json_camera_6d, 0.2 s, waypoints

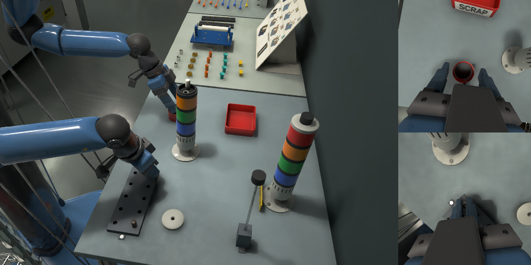R -133 106 824, 24 49 84, 71 50 -50, 11. L -79 -104 1001, 46 69 56, -13 68 -72, 68. Base. Camera 1503, 2 -72 -69
{"right": {"position": [-0.133, 0.106, 0.824], "rotation": [0.665, -0.712, 0.226, 0.706, 0.501, -0.500], "gripper": 0.011}, "left": {"position": [-0.079, -0.104, 1.001], "rotation": [0.879, -0.255, -0.403, -0.133, 0.681, -0.720], "gripper": 0.068}, "base": [0.000, 0.000, 0.000]}

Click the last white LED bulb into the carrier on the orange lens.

{"right": {"position": [-0.132, 0.096, 0.814], "rotation": [0.665, -0.712, 0.226, 0.706, 0.501, -0.500], "gripper": 0.000}, "left": {"position": [-0.079, -0.104, 1.001], "rotation": [0.879, -0.255, -0.403, -0.133, 0.681, -0.720], "gripper": 0.068}, "base": [0.000, 0.000, 0.000]}
